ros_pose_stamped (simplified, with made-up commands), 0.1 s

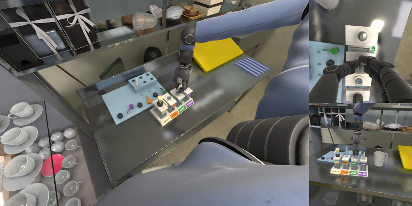R 592 -432 180, -5 2 -100, -97 -25 5, 0, tips 0 -12 176, 15 4 176, -15 15 178. Head -24 53. Camera 123 -38 801, 55 -23 -80, -40 -92 0
pose: {position: {x: 0.5921, y: -0.4315, z: 0.1795}, orientation: {x: 0.790, y: -0.612, z: -0.026, w: 0.009}}
gripper: {position: 0.0000}
thumb: {thumb_x: 0.0000, thumb_y: -0.0117, thumb_z: 0.1761}
index: {index_x: 0.0152, index_y: 0.0035, index_z: 0.1758}
middle: {middle_x: -0.0152, middle_y: 0.0153, middle_z: 0.1782}
head: {pan: -0.411, tilt: 0.929}

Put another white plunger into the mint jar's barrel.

pose: {position: {x: 0.5920, y: -0.4311, z: 0.1807}, orientation: {x: 0.790, y: -0.612, z: -0.025, w: 0.010}}
gripper: {position: 0.0040}
thumb: {thumb_x: 0.0000, thumb_y: -0.0147, thumb_z: 0.1761}
index: {index_x: 0.0152, index_y: 0.0075, index_z: 0.1758}
middle: {middle_x: -0.0152, middle_y: 0.0183, middle_z: 0.1782}
head: {pan: -0.410, tilt: 0.928}
